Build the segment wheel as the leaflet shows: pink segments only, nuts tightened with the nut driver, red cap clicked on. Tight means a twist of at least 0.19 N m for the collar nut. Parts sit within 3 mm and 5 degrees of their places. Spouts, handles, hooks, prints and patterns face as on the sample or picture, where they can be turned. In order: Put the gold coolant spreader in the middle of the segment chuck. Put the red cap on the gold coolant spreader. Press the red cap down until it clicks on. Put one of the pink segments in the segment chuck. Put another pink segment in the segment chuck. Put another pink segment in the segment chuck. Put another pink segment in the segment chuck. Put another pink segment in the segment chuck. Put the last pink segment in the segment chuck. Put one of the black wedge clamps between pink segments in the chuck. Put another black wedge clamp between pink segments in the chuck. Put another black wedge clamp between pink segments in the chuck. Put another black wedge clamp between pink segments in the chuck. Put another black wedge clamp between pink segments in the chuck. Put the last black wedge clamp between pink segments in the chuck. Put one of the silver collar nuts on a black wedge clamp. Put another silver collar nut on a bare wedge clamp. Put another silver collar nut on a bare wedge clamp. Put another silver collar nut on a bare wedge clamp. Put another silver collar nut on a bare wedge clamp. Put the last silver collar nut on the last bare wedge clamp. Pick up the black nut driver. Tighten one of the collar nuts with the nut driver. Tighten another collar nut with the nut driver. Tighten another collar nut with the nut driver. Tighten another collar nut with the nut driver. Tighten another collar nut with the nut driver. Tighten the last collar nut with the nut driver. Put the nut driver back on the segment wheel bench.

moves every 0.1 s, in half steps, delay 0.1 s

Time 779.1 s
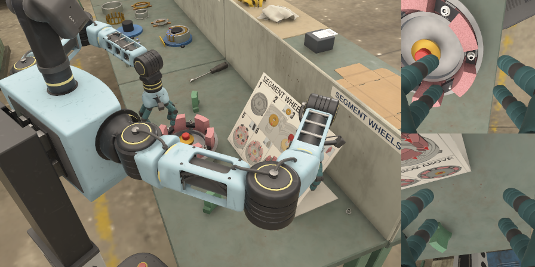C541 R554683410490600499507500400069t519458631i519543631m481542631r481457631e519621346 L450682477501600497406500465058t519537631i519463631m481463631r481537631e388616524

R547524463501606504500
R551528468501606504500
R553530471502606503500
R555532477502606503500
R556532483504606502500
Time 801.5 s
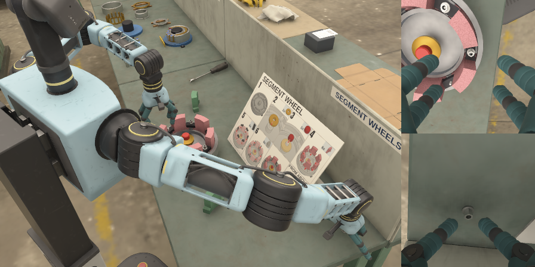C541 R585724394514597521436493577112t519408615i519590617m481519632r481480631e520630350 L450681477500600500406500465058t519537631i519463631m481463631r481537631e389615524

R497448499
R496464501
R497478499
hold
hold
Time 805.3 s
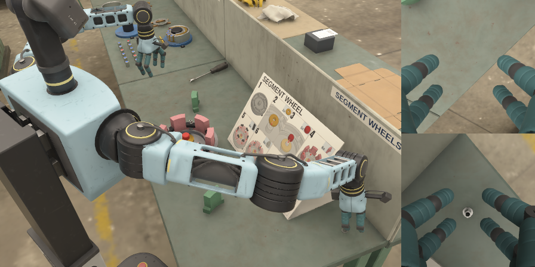C541 R592717395523597490462500408026t519479631i519521631m481520631r481479631e524630360 L438670546500600500448500415058t519537631i519463631m481463631r481537631e364614526

R497532499499504498500t500504499i500496499m500495498r500505499
R497530499t500501500i500499500m500498500r500502500
R497526499500502500500t500502500i500497499m500496499r500504499
R497520499t500500501i500499500m500499500r500501500
R497512499t500502499i500496499m500496499r500504499
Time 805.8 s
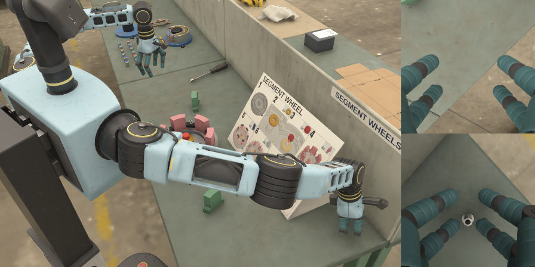C541 R592724395523597489459500409019t519482631i519518630m481516630r481483630e524633363 L438670546500600500448500415058t519537631i519463631m481463631r481537631e364614526

R497506499t500499500i500500501m500503501r500498501
R497502499i500501501m500503501r500498501
Rt500499501
hold
hold
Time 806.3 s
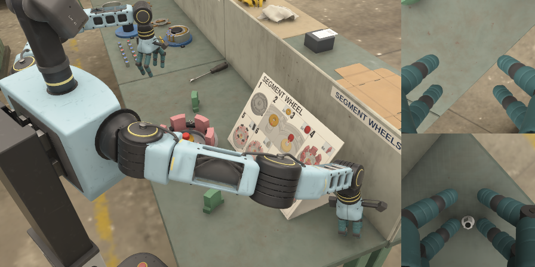C541 R592726395523597489458500409019t519482631i519517631m481517631r481483631e524634364 L438670546500600500448500415058t519537631i519463631m481463631r481537631e364614526

Rt500505500i500496500m500495500r500504500
R497500499
Rt500505500i500496500r500505500
Rt500505500i500496500m500495500r500505500
Rt500505500i500496500m500495500r500505500
Rt500505500i500496500m500495500r500505500
Rt500505500i500496500m500501500r500499500
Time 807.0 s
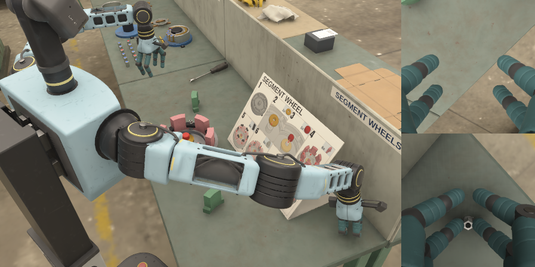C541 R592726395523597489458500409006t519490631i519512631m481512631r481488631e524634365 L438670546500600500448500415058t519537631i519463631m481463631r481537631e364614526

Rt500504500i500496500m500501499r500499499
Rt500503500i500496500
Ri500495500
Rt500504498i500495498m500493498r500507498
Rt500506497i500493496m500490497r500510497
Rt500504498i500496497m500494498r500506498
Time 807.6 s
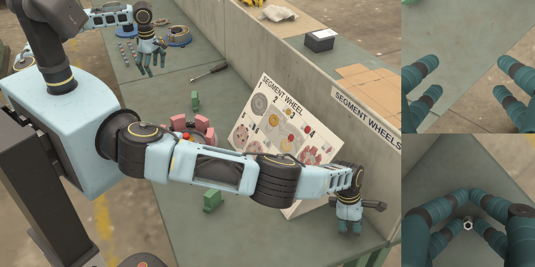C541 R592726395523597489458500409000t519494632i519508632m481512631r481488631e524634365 L438670546500600500448500415058t519537631i519463631m481463631r481537631e364614526

hold
Ri500496498
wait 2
Rt500493500i500507500
Rt500487500i500508500
Rt500487500i500509500
Rt500484500i500510500
Rt500483500i500511500
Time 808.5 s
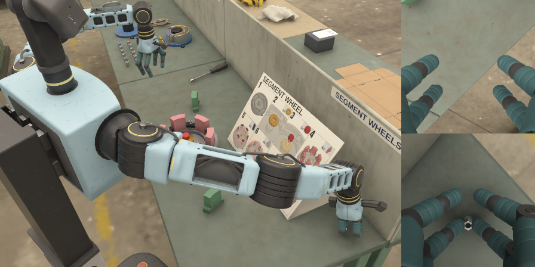C541 R592726395523597489458500409013t519485631i519515631m481511631r481489631e524634365 L438670546500600500448500415058t519537631i519463631m481463631r481537631e364614526

Rt500485500i500511501
Rt500490500i500512500
Ri500511500
hold
hold
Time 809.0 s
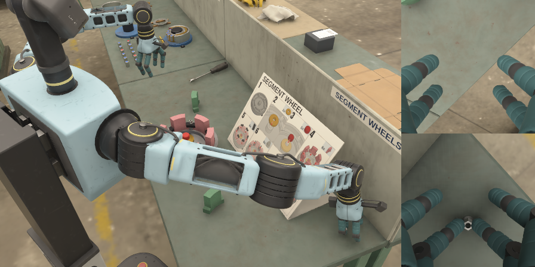C541 R592726395523597489458500409047t519466631i519530631m481511631r481489631e524634365 L438670546500600500448500415058t519537631i519463631m481463631r481537631e364614526

hold
R482480491500496500500
R463464482500492500500
R427450468500480500500
R392448460500468500500
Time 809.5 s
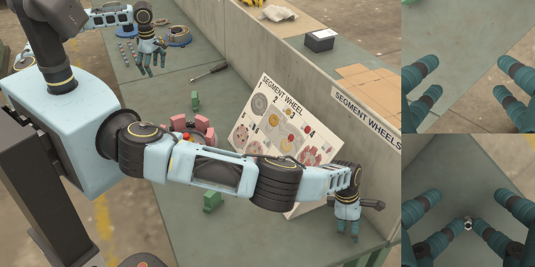C541 R590723394524597490461500408052t519466631i519534631m481511631r481489631e524632361 L438670547500600500448500415058t519537631i519463631m481463631r481537631e364614526

R358448466500454500500
R338450483501444502500
R328454511501436502500
R328458536501430502500
R331460558501426502500
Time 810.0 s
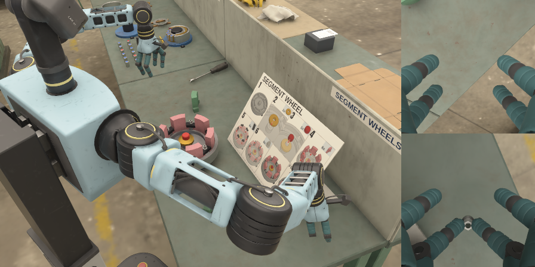C541 R562714390526596498493500400052t519466631i519534631m481511631r481489631e513625336 L438670546500600500448500415058t519537631i519463631m481463631r481537631e364614526

R337462573501422502500
R344464588501420502500
R351464597499418503500
R355464607499418503500
R361462612499418503500
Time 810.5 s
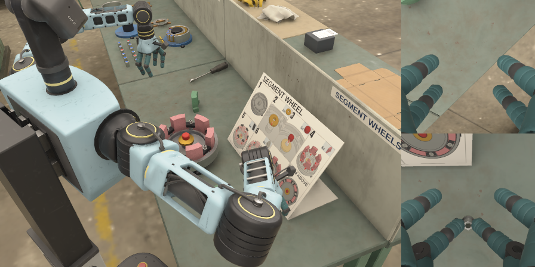C541 R532707406524596511544500410052t519466631i519534631m481511631r481489631e507623330 L438670546500600500448500415058t519537631i519463631m481463631r481537631e364614526

R366462619501420502500
R371460623501420502500e566514600
R375456625501424502500e569506622
R380452626500428500500
R386448624500434500500
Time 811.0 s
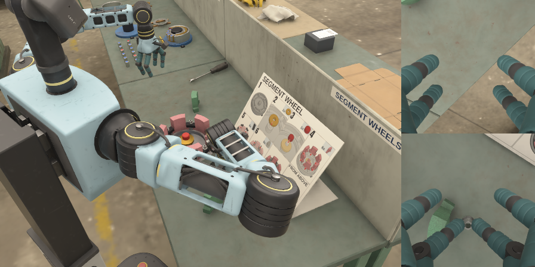C541 R507699430514597521583500444052t519466631i519534631m481511631r481489631e518626345 L438670547500600500448500415058t519537631i519463631m481463631r481537631e364614526

R392448622500440500500
R406450613501452502500
R421456600501462502500
R446474576e506492598
R469490550e499494569
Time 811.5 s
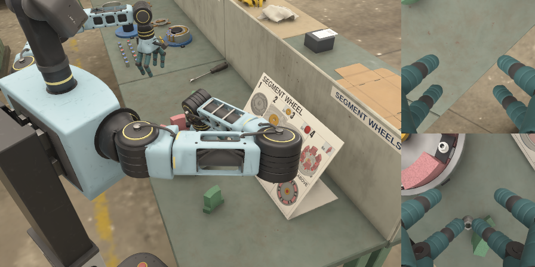C541 R489690453507597524597500476052t519466631i519534631m481511631r481489631e526625374 L438670547500600500448500415058t519537631i519463631m481463631r481537631e364614526

R488500528
hold
hold
hold
R499500498
hold
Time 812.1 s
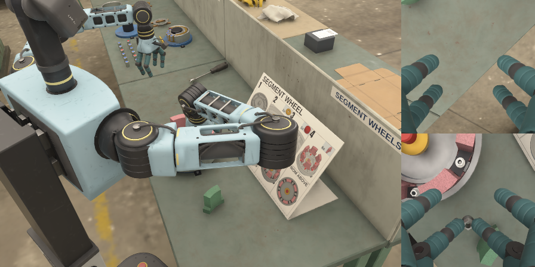C541 R486690458505597525598500479052t519466631i519534631m481511631r481489631e526624382 L438670547500600500448500415058t519537631i519463631m481463631r481537631e364614526

hold
hold
R501500497
R502502496
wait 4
B500504495
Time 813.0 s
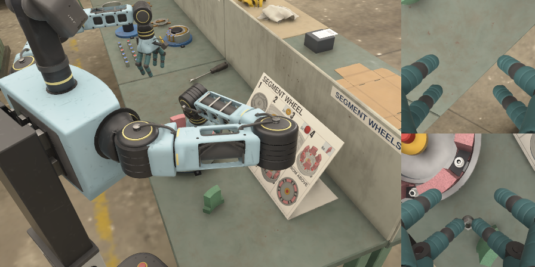C541 R486690458505597525598500479052t519466631i519534631m481511631r481489631e526624382 L438670547500600500448500415058t519537631i519463631m481463631r481537631e364614526

B500511486
B500519476
R494498502 B500527466
B501534457
B502541449
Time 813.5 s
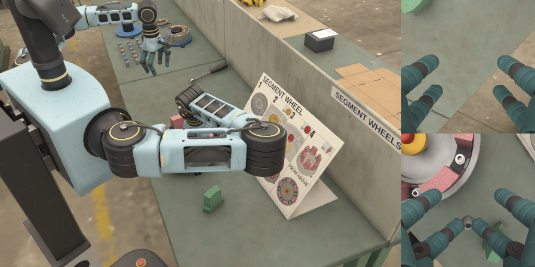C541 R484691456507597525596500471052t519466631i519534631m481511631r481489631e519624379 L443670549500600500441500419058t519537631i519463631m481463631r481537631e367614533

B502547442
B502552435
B503556429
B504560424
B504562421
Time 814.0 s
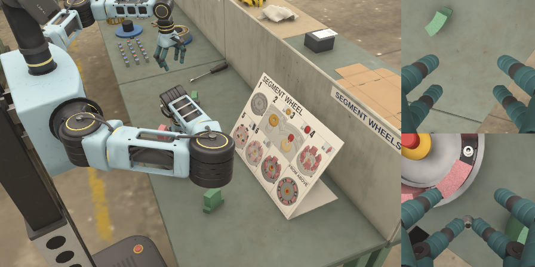C541 R476690456513597522586500449052t519466631i519534631m481511631r481489631e493624372 L458670556500600500424500435058t519537631i519463631m481463631r481537631e379614557

B504564419
B504564419
B504564419
B504563420
B504561423
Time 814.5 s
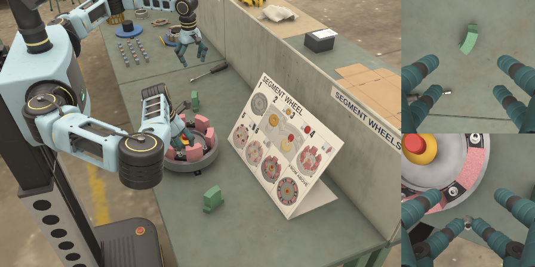C541 R466690459519597517567500426052t519466631i519534631m481511631r481489631e458624373 L479670559500600500408500461058t519537631i519463631m481463631r481537631e404614583

B503557428
B502552434
B502548440
B502542447
B501535455
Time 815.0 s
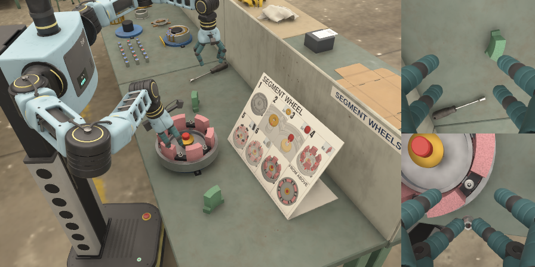C541 R459690463523597512546500411052t519466631i519534631m481511631r481489631e428624382 L496670557500600500401500485058t519537631i519463631m481463631r481537631e430614599

B501528464
B500521473
B500513483
hold
hold
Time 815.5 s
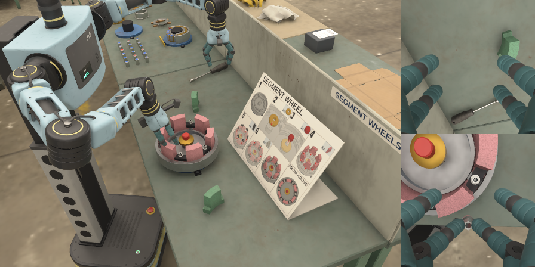C541 R456690465524597509537500407052t519466631i519534631m481511631r481489631e415624389 L503670555500600500400500496058t519537631i519463631m481463631r481537631e444614604

hold
hold
hold
hold
R496492522500496500500
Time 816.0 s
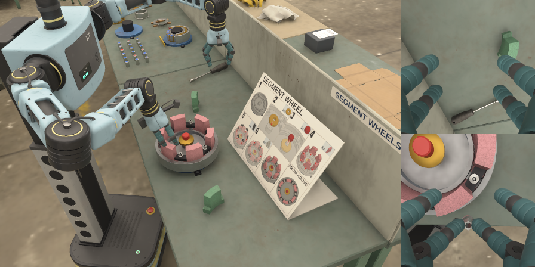C541 R456690465524597510537500407052t519466631i519534631m481511631r481489631e416624389 L503670555500600500400500496058t519537631i519463631m481463631r481537631e444614604

R494486542500490500500
R495480572500480500500
R493476596500472500500
R491478620500462500500
R491484636500456500500
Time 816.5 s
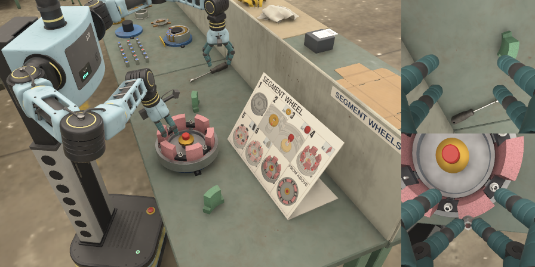C541 R456688476523597512546500411052t519466631i519534631m481511631r481489631e422624395 L503670555500600500400500496058t519537631i519463631m481463631r481537631e444614604

R489500638502454500500
R489516630502456500500
R491536606502462500500
R493552578502468498500
R495558550502476498500
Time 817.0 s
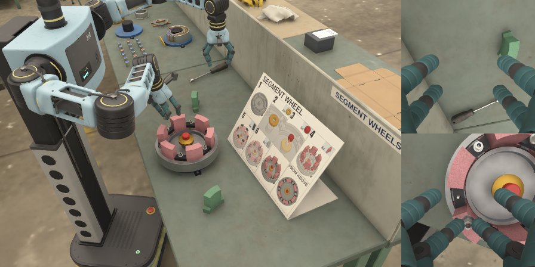C541 R454690501518597517570500428052t519466631i519534631m481511631r481489631e436625414 L503670555500600500400500496058t519537631i519463631m481463631r481537631e444614604

R494554526502482498500
R496540510
hold
hold
R498502500500498500500
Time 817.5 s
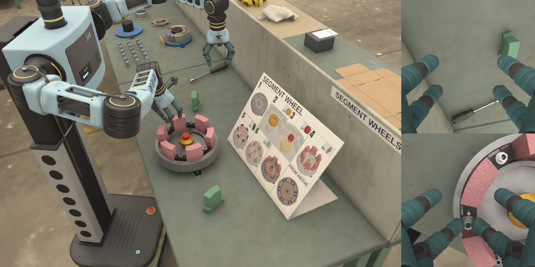C541 R454698506517597519576500435052t519466631i519534631m481511631r481489631e438630420 L503670555500600500400500496058t519537631i519463631m481463631r481537631e444614604

hold
hold
hold
Re500496498
R496504496
R496508496
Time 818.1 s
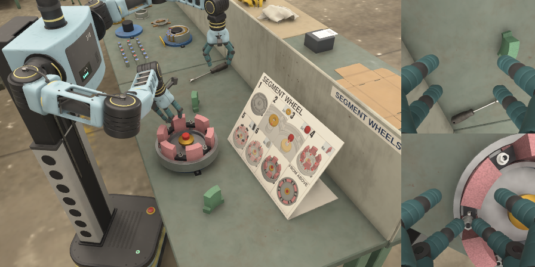C541 R454698506516597519577500436052t519466631i519534631m481511631r481489631e438630420 L503670555500600500400500496058t519537631i519463631m481463631r481537631e444614604

R496512496
R498512496
R498514496
R498514496
R496514496
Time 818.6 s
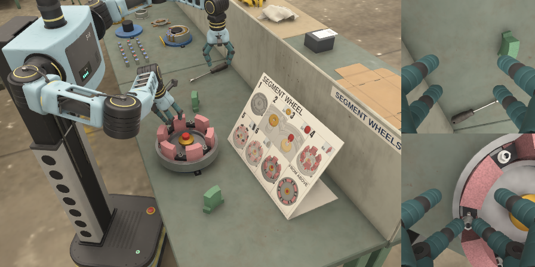C541 R454700506516597519577500436052t519466631i519534631m481511631r481489631e438631420 L503670555500600500400500496058t519537631i519463631m481463631r481537631e444614604

R496512496
R496512496
R498512496
R498514496
R496514496
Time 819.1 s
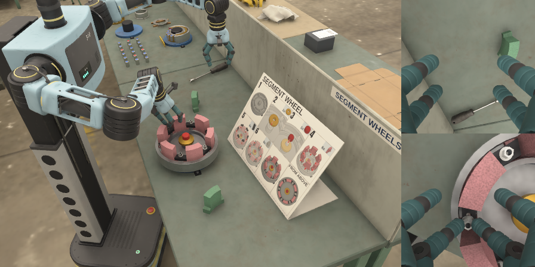C541 R454703505516597519577500436052t519466631i519534631m481511631r481489631e438632420 L503670555500600500400500496058t519537631i519463631m481463631r481537631e444614604

R496514498
R496514498
R498514498
R498514498
R498514498
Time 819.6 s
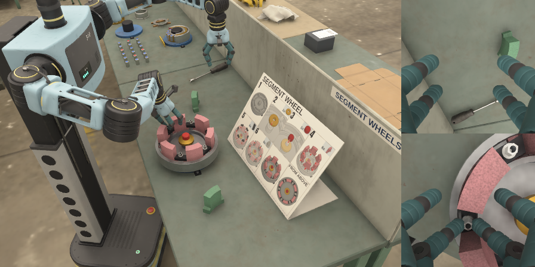C541 R454706505516597519577500436052t519466631i519534631m481511631r481489631e437634420 L503670555500600500400500496058t519537631i519463631m481463631r481537631e444614604

R498512498
R498510498
hold
R498498498
hold
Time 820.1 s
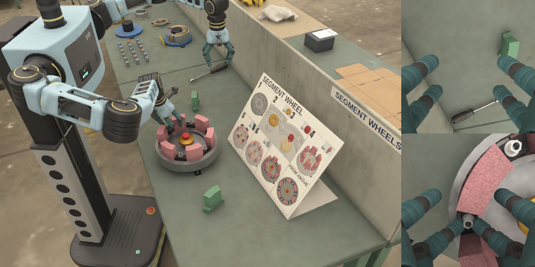C541 R453708505516597519577500436052t519466631i519534631m481511631r481489630e437635421 L503670555500600500400500496058t519537631i519463631m481463631r481537631e444614604

R500498500
hold
hold
hold
Rm500497499r500502499 L500510522502506500500
Rm500499500r500501500 L502522548506512500500
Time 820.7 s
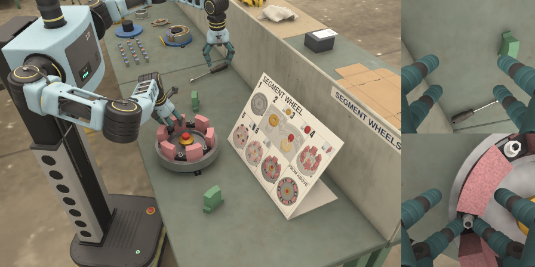C541 R454707505516597519577500436052t519466631i519534631m481511631r481489630e437635421 L503670555500600500400500496058t519537631i519463631m481463631r481537631e444614604

Rt500498500i500502500m500502500r500498500 L505538584510522500500
Rt500495500i500505500m500505500r500496500 L507550610514530500500
R498496500t500491500i500509500m500517500r500484500 L509560632518540498500
R498490498t500496500i500505500m500525500r500473500 L509564644522546496500
R498470498t500501500i500499500m500521500r500479500 L510568652526552494500e458516536
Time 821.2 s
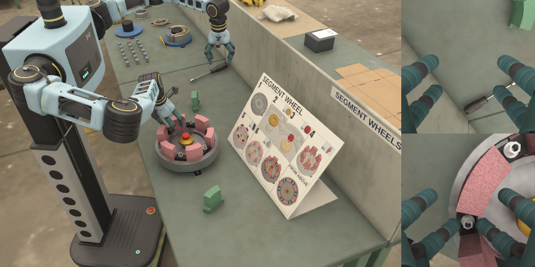C541 R454707505516597519577500436064t519460631i519539631m481520631r481480631e437635421 L505679573501600507401500514058t519537631i519463631m481463631r481537631e440617609

R496448494500502500500t500504500m500512500r500488500 L508570654528556492500e460514534
R494420480494506504500m500505500 L508570656528560490500
R492402460490514510500t500502500 L508570658528560488500
R487394430484522516500 L508570658526560486500
R483398404480528520500 L510570658524558484500
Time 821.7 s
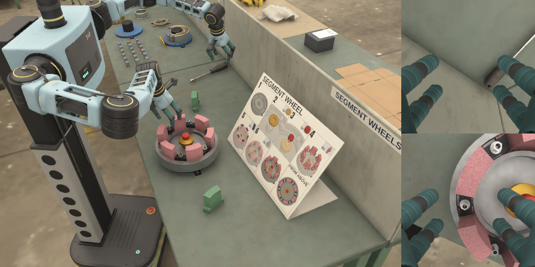C541 R453695501515598516574500433058t519463631i519537631m481536631r481464631e437629418 L508693604513597521413500550058t519537631i519463631m481463631r481537631e431620617

R479414390478528522500 L508568654522556484500
R479434388480526522500 L507566648520550484500
R479460400484520518500 L505558634516544484500
R483480416488516514500 L505550618514536486500
R487494442492510510500 L505540596510526488500
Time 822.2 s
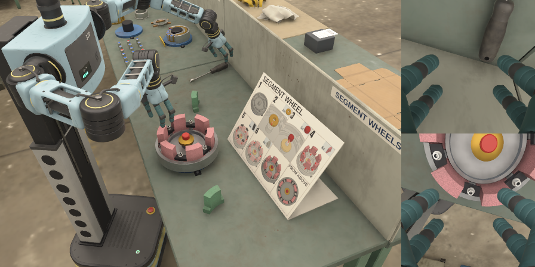C541 R450681482504600503562500421058t519463631i519537631m481536631r481464631e432620406 L510706633530592525435500576058t519537631i519463631m481463631r481537631e423624622

L503530574508518490500
L502518548504512494500
hold
hold
hold
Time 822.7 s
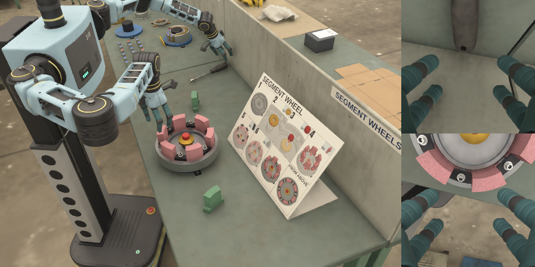C541 R449681477500600500559500419058t519463631i519537631m481536631r481464631e429620402 L511711645537590525444500583058t519537631i519463631m481463631r481537631e423627622

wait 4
L498498496
L496498494
hold
hold
L498496496
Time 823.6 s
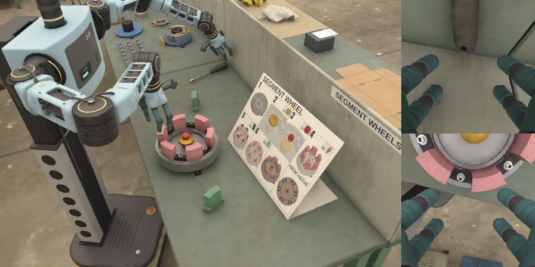C541 R449681476500600500559500419058t519463631i519537631m481536631r481464631e429620402 L511711645537589525444500583058t519537631i519463631m481463631r481537631e423627622

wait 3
L500512498t500495500i500505500m500505500r500495500
L502528498
L502542498t500495500i500505500m500505500r500495500e530514484
L502550496t500495500i500505500m500505500r500495500e532516480
L502550498t500497500
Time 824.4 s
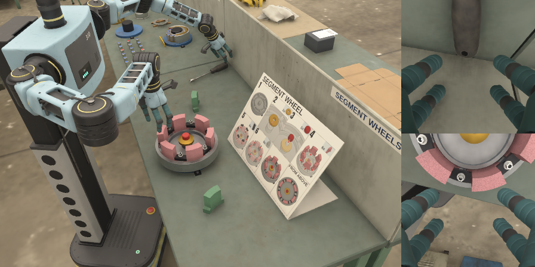C541 R449681476500600500559500419058t519463631i519537631m481536631r481464631e429620402 L512715644537590525444500583049t519532631i519467631m481467631r481533631e425628621

R498498498 L500548496t500496499i500506499m500506499r500494499
L498540498t500498500i500503500m500503500r500497500
L498530498t500500501i500501500m500501500r500500501
Lt500501500r500501500
Lt500501500i500499500m500499500r500501500
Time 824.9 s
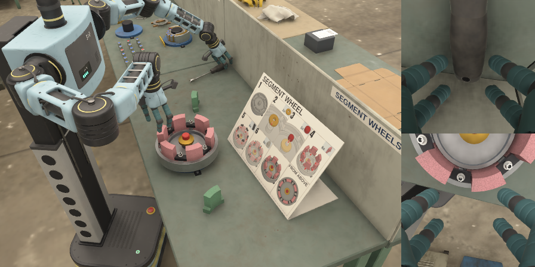C541 R449681476500600500559500419058t519463631i519537631m481536631r481464631e429620402 L512724644537589525444500583040t519528631i519472631m481472631r481528631e429631617

hold
hold
hold
Lt500488500i500512500m500511500r500488500
hold
Lt500488500i500512500m500511500r500488500
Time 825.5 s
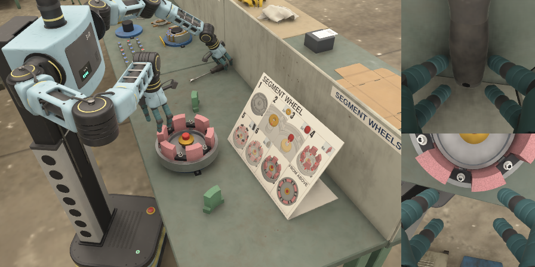C541 R449681476500600500559500419058t519463631i519537631m481536631r481464631e429620402 L512725644537589525444500583032t519524631i519476631m481475631r481524631e430632617

Lt500500499i500502499m500500499r500500499
Lt500498498i500508497m500502498r500498498
hold
Lt500492498i500511497m500507498r500493498
Lm500506499
